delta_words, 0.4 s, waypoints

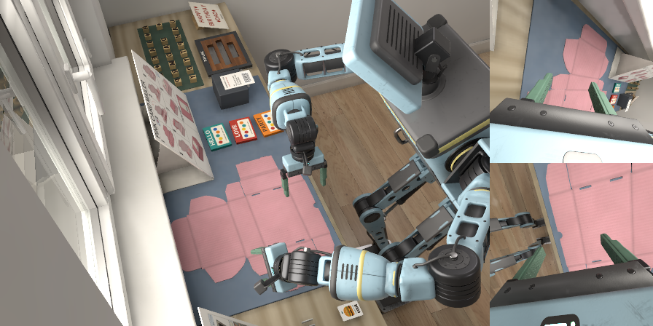R 129 1216 860, 8 97 -22, -95 1 -30, 106. L -10 1181 585, -49 77 42, -25 -58 78, 70. Base. Camera 1326, -3 79 62, 100 4 0

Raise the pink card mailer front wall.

R left 10 down 50 tipaway 0 open 4 L right 6 down 6 away 6 tipaway 5 ccw 1 tipleft 2 open 20 B500500500
